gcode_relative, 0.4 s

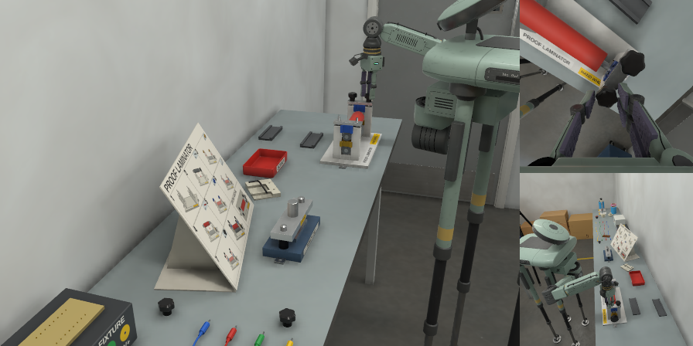R 582 -225 187, 0 0 -100, 81 -58 0, 38. Base. Camera -362 1529 735, 59 -69 -41, -77 -64 -3

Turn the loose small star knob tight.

G91 G1 X0.1 Y0.1 Z0.5 A0.0 B-0.1 C49.0 S41.2
